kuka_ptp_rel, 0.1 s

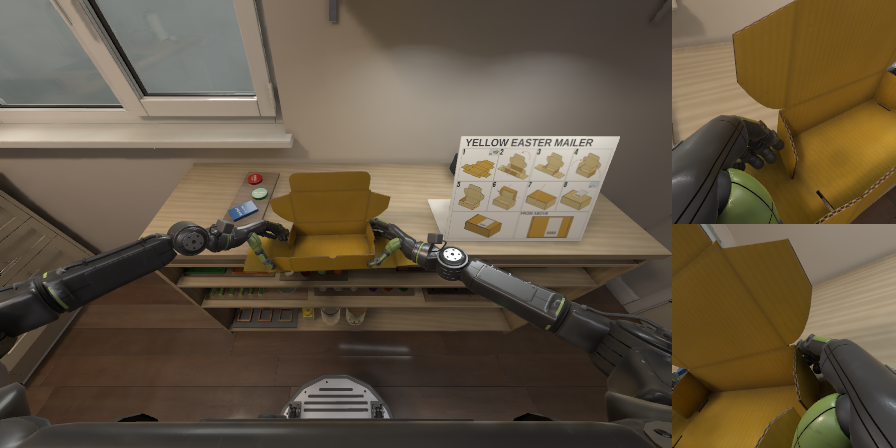R joints 33 51 -63 98 138 -9 -13, 484 -86 887, -1 93 -38, 100 4 6, 96, tips 17 -21 117, 23 119 116, 5 115 122, -13 118 114, -27 107 100. L joints 50 62 -71 105 90 -27 26, 463 158 888, -15 -62 -77, -97 25 -1, 88, tips 15 8 123, 19 -100 124, 4 -91 125, -12 -92 122, -28 -93 108. Torso joints 440. Base. Head 0 49. Camera 100 1 1407, 66 0 -75, 0 -100 0

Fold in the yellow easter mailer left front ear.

L: PTP_REL {A1 0.14, A2 -0.38, A3 0.05, A4 -0.39, A5 0.21, A6 -0.29, A7 -0.41}
L: GRIP(81.9)
L: SET_index({index_x 0.0, index_y 2.0, index_z 0.1})
L: SET_middle({middle_x 0.0, middle_y 4.0, middle_z -0.1})
L: SET_ring({ring_x 0.0, ring_y 3.4, ring_z 0.0})
L: SET_little({little_x 0.0, little_y 5.6, little_z 0.2})
